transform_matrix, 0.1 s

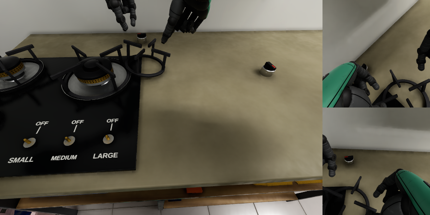R 627 -30 118, 7 45 -89, 92 -36 -11, 16, tips 15 26 125, 15 69 126, 6 44 74, -10 41 66, -21 39 59. L 671 77 132, -19 -18 -97, -93 36 11, 15, tips 15 -26 124, 16 -69 126, 6 -43 74, -10 -40 66, -21 -39 60. Base. Camera 239 -2 287, 64 -2 -77, -2 -100 1
right matrix: 0.373 0.925 0.071 0.627 0.817 -0.364 0.447 -0.030 0.439 -0.109 -0.892 0.118; gripper: 0.016; thumb: 0.015 0.026 0.125; index: 0.015 0.069 0.126; middle: 0.006 0.044 0.074; ring: -0.010 0.041 0.066; little: -0.021 0.039 0.059
left matrix: -0.325 -0.927 -0.187 0.671 -0.917 0.357 -0.178 0.077 0.232 0.114 -0.966 0.132; gripper: 0.015; thumb: 0.015 -0.026 0.124; index: 0.016 -0.069 0.126; middle: 0.006 -0.043 0.074; ring: -0.010 -0.040 0.066; little: -0.021 -0.039 0.060
base: 0.000 0.000 0.000

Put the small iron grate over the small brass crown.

right matrix: 0.372 0.925 0.071 0.627 0.818 -0.363 0.446 -0.030 0.438 -0.108 -0.892 0.115; thumb: 0.015 0.025 0.125; middle: 0.006 0.044 0.073; ring: -0.010 0.040 0.066
left matrix: -0.325 -0.927 -0.188 0.672 -0.917 0.357 -0.178 0.077 0.232 0.115 -0.966 0.128; index: 0.016 -0.069 0.125; little: -0.021 -0.039 0.059
